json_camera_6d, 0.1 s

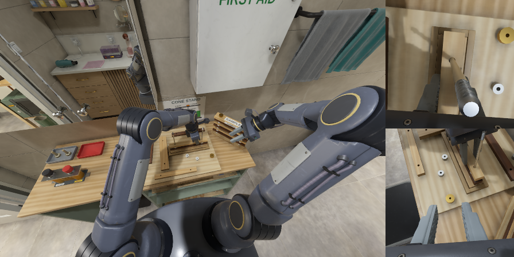R 203 44 653, -64 46 61, 6 -76 64, 32. L 25 75 805, 20 60 77, 22 74 -63, 25. Base. Camera 743, 0 -65 -76
{"right": {"position": [0.203, 0.044, 0.653], "rotation": [-0.764, -0.449, -0.463, 0.059, -0.764, 0.643], "gripper": 0.032}, "left": {"position": [0.025, 0.075, 0.805], "rotation": [0.955, -0.297, -0.019, 0.218, 0.742, -0.634], "gripper": 0.025}, "base": [0.000, 0.000, 0.000]}

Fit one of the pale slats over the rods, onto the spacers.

{"right": {"position": [0.203, 0.044, 0.653], "rotation": [-0.764, -0.449, -0.464, 0.059, -0.764, 0.643], "gripper": 0.032}, "left": {"position": [0.025, 0.075, 0.805], "rotation": [0.954, -0.298, -0.018, 0.220, 0.741, -0.635], "gripper": 0.038}, "base": [0.000, 0.000, 0.000]}
